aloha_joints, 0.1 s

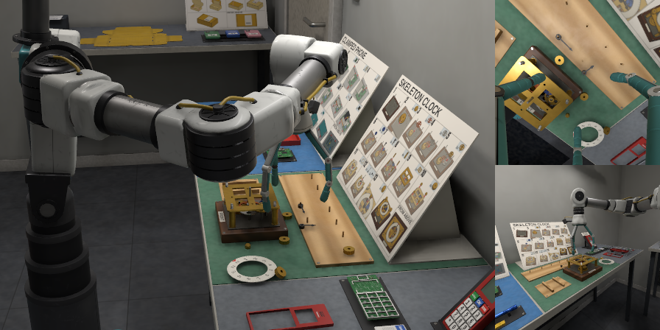R joints 94 53 -80 106 -89 98 -48, 501 -192 94, -1 0 -100, 18 -98 0, 128, tips 0 -69 200, 61 36 199, -62 36 200. Torso joints 260. Camera 179 -1413 683, 17 91 -38, 98 -19 -1
[1.637, 0.920, -1.393, 1.843, -1.561, 1.716, -0.830, 0.73, 0.000, -0.069, 0.200, 0.061, 0.036, 0.199, -0.062, 0.036, 0.200, 0.260]

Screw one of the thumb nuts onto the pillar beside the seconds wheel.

[1.624, 0.950, -1.398, 1.759, -1.590, 1.706, -1.050, 0.62, 0.000, -0.057, 0.200, 0.051, 0.030, 0.199, -0.053, 0.030, 0.200, 0.260]
